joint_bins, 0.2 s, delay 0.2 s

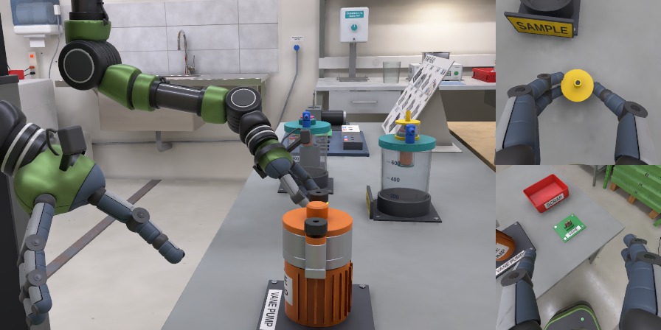R joints 20 -20 112 50 -58 56, 495 -295 129, 69 -24 -68, -33 -94 0, 126, tips 0 -75 146, 12 74 147, -12 74 147. L joints 11 -10 91 51 -51 57, 532 247 31, 62 17 -77, 26 -96 0, 38, tips 0 27 144, 12 -28 147, -12 -28 146. Torso joints 811. Base. Camera 810 -653 351, -41 88 -25, 91 41 -2

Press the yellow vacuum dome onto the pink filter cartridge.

128 128 128 128 128 128 255 128 128 128 128 128 128 128 128 128 129 129 127 128 128 127 47 128 128 128 128 128 128 128 128 128 128 128 128 128
